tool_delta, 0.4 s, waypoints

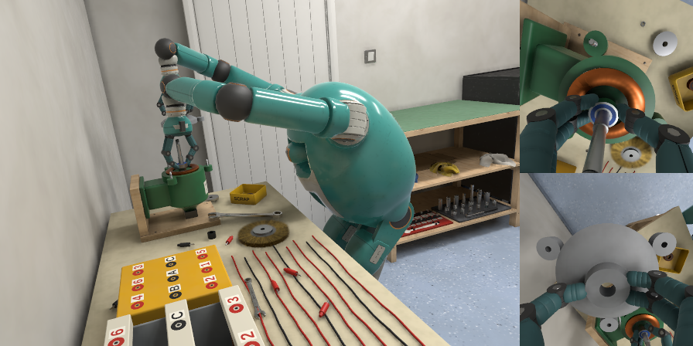R -322 173 1380, 0 100 1, 98 0 -22, 38, tips 0 -28 130, 12 28 131, -12 27 131. L -279 289 1139, -5 100 -6, 81 8 58, 21, tips 0 18 144, 12 -17 144, -12 -23 146. Base. Camera 1282, -3 29 96, 99 12 0

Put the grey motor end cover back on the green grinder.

R499499499500500500486t500517492i500485494m500486494 L499499510499497472485t500465480i500525489m500533486 B500500500
